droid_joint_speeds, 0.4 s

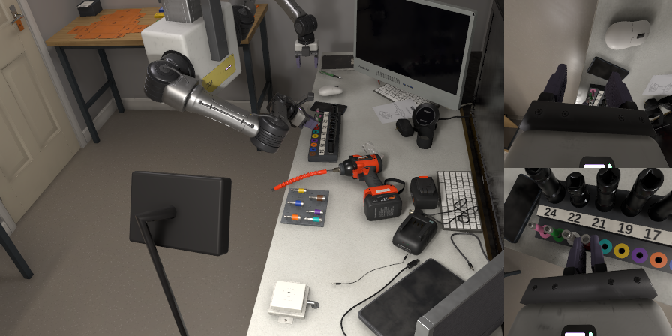R joints 61 -10 -115 98 9 -72 91, 329 233 51, 57 49 -66, 65 -76 0, 12. L joints 57 114 -89 137 77 -61 -45, 199 489 170, 0 0 -100, 95 32 0, 64. Torso joints 411. Base. Camera 993 -1182 1091, -45 64 -62, 86 49 -12

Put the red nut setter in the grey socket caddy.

[0.00, 0.00, 0.00, -0.01, 0.00, 0.00, 0.00, 0.72, 0.00, 0.00, 0.00, 0.00, 0.00, 0.00, 0.00, 0.32, 0.000, 0.000, 0.000, 0.000]
